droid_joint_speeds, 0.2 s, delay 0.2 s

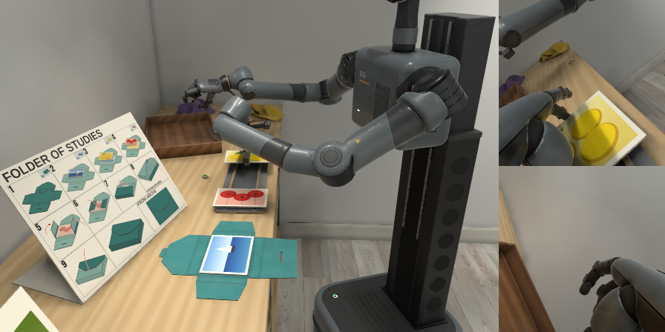R joints -12 58 13 110 29 -28 5, 591 -536 151, 61 -36 -71, 79 27 55, 35, tips 17 11 112, 27 81 113, 6 44 75, -13 40 67. L joints 56 9 -44 68 -101 79 122, 457 -181 48, -1 -3 -100, 35 94 -3, 96, tips 17 -3 115, 33 -140 100, 6 -120 123, -22 -141 100. Torso joints 569. Base. Camera 752 1064 585, -21 -89 -40, -97 24 -3

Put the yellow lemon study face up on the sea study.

[0.00, 0.00, 0.00, 0.00, 0.00, 0.00, 0.00, 0.63, 0.000, 0.000, 0.000, 0.000, 0.000, 0.000, 0.000, 0.000, 0.000, 0.000, 0.000, 0.000, -0.35, 0.61, 0.20, 0.61, -0.10, -0.15, 0.51, 0.00, 0.000, 0.000, 0.000, 0.000, 0.000, 0.000, 0.000, 0.000, 0.000, 0.000, 0.000, 0.000, 0.000, 0.000, 0.000, 0.00]
